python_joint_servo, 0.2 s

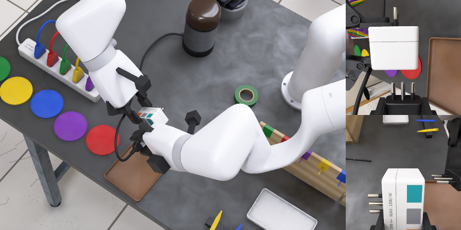R joints 28 24 12 112 64 38 -112, 472 117 127, -10 70 -71, 99 14 0, 34. L joints 104 -45 -99 131 3 35 -176, 530 196 150, 7 -71 -70, -9 69 -71, 35. Camera 933 574 1313, -38 -29 -88, -70 71 7
right.servo_j([0.484, 0.427, 0.207, 1.955, 1.116, 0.655, -1.946])
right.gripper.move(0.034)
left.servo_j([1.815, -0.777, -1.723, 2.288, 0.044, 0.617, -3.066])
left.gripper.move(0.035)

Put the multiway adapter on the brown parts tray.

right.servo_j([0.489, 0.439, 0.209, 1.940, 1.118, 0.646, -1.943])
right.gripper.move(0.015)
left.servo_j([1.810, -0.781, -1.718, 2.288, 0.036, 0.615, -3.058])
left.gripper.move(0.015)
